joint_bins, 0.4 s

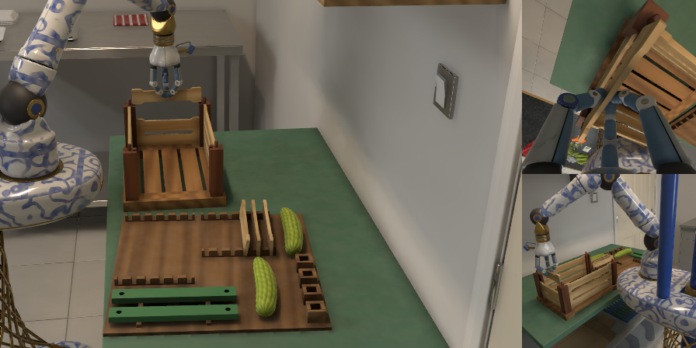R joints -43 31 5 90 -2 58 138, 409 366 199, 2 3 -100, 1 -100 -3, 3, tips 0 -12 146, 5 6 144, -5 6 144. Torso joints 572. Base. Camera 345 -1760 956, 15 89 -43, 99 -15 2

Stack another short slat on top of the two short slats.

128 132 127 132 128 120 128 24 128 128 128 128 128 128 128 128 128 128 128 128 128
